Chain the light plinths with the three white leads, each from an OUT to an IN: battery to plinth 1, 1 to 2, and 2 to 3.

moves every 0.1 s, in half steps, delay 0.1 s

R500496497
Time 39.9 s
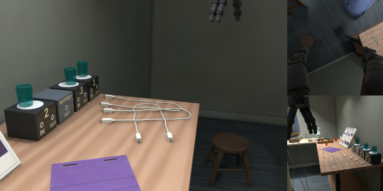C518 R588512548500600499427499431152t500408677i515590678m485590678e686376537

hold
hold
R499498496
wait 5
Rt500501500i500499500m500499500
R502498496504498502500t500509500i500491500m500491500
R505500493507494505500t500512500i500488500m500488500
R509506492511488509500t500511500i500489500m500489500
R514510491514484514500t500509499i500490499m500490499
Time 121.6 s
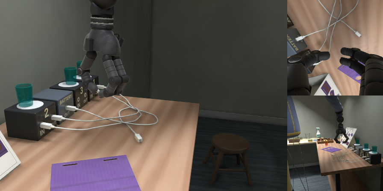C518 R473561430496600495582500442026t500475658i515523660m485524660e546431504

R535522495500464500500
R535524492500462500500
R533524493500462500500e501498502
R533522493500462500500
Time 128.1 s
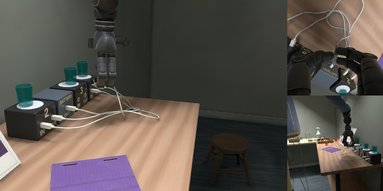C518 R468566464495600498528500404004t500485659i515511659m485513660e558437519

R476528525503538500500e487534490
R476526525501538502500e492532494
R478528526501536502500
R479528525501532502500
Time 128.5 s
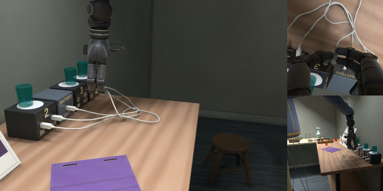C518 R463573470495600500500500400004t500485659i515510659m485513660e556444518

R481530518501526502500
R486534509500518500500
R490532503500510500500
R494524502
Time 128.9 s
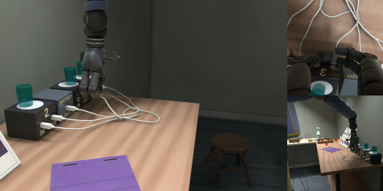C518 R459580474495600501482500402004t500485659i515510659m485513660e554451517

R500516500
R500504500501500502500
R500498497
hold
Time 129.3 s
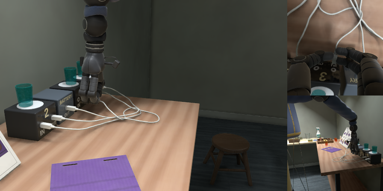C518 R459583475495600501481500402004t500485659i515510659m485513660e554454516

hold
R494498500500502500500
R488500502500504500500
R481500503500506500500
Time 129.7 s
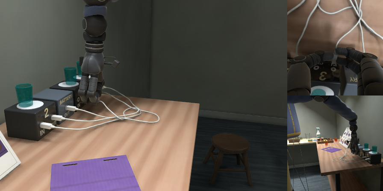C518 R458583475495600501480500402004t500485659i515510659m485513660e554455516

R480500501500506500500
R482500500
R484498500
R487498500
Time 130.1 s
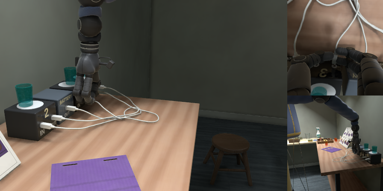C518 R454583476495600501477500403004t500485659i515510659m485513660e551456514

R488498502
R486496502
R480496504
R475498505
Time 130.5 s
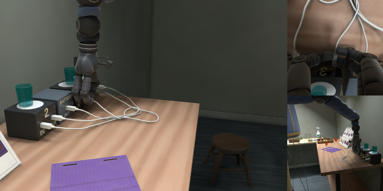C518 R453583476495600501477500403004t500485659i515510659m485513660e550456512

R471496506
R471496506
R477496504
R488496502i500483489m500479488
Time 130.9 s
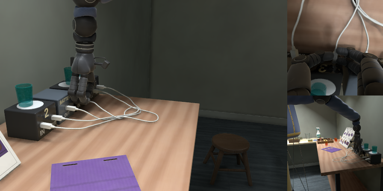C518 R450584476495600501478500402005t500485659i515511660m485513661e549457510

hold
hold
R494496499
R499498498
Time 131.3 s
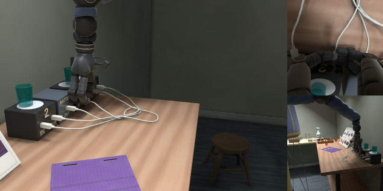C518 R450584476495600501479500402005t500485659i515511660m485514661e549457510

R503498497
R503498497
R503498497
hold
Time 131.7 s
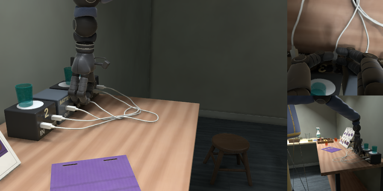C518 R450584476495600501478500402005t500485659i515511660m485514661e549457511

R503498497
hold
Ri500483490
Rt500515490i500489493m500485492
Rt500504496i500499497m500496496
Rt500496500i500506500m500504499
Rt500494500i500508500m500505499
Ri500508501m500505499
Ri500504501
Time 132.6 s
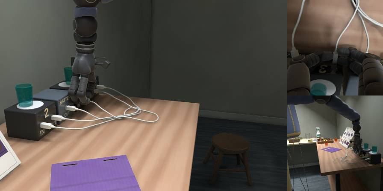C518 R451584477495600501477500403013t500481658i515517660m485517660e549457511

Rt500499500i500501500
R500498497i500499500m500500501
hold
R500494497m500499500
R502490496m500499500
R503484497
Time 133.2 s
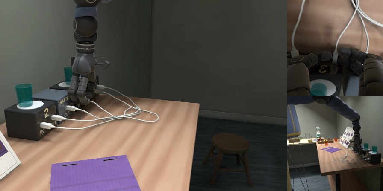C518 R451583476495600501477500403017t500479658i515519660m485519660e549457511

R507472496
R512456495t500496500i500505500m500504500
R516438494m500505500e510458512
R520422493t500496500
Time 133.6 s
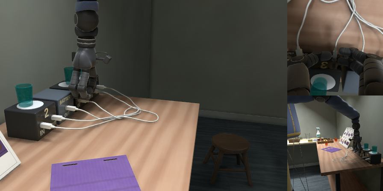C518 R452578476495600501477500403018t500479658i515519660m485519660e551453513

R526408491
R531404490t500497500i500503500m500503500e520436515
R528410493t500490500i500510500m500510500e518432509
R521422490e513430500
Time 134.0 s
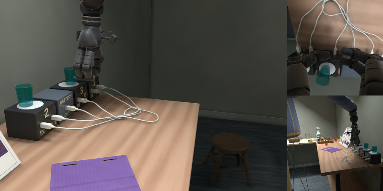C518 R458559475494600502477500403026t500475658i515524660m485524660e556439517

R515442493e508438494
R509464495e504456492
R506484498e501480494
hold
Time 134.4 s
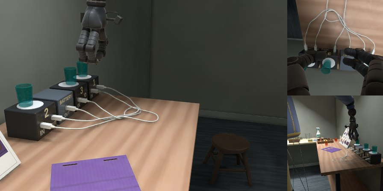C518 R461547474494600502477500403045t500466658i515533660m485533660e559426517

hold
hold
hold
hold
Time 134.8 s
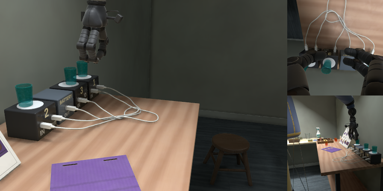C518 R461546474495600501477500403045t500465658i515533660m485533660e559424517

hold
hold
hold
hold
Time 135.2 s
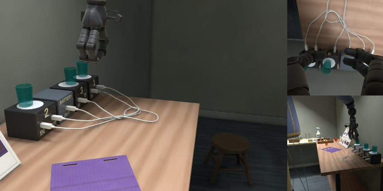C518 R462546474495600501477500403045t500465658i515533660m485533660e559424517

hold
hold
hold
hold
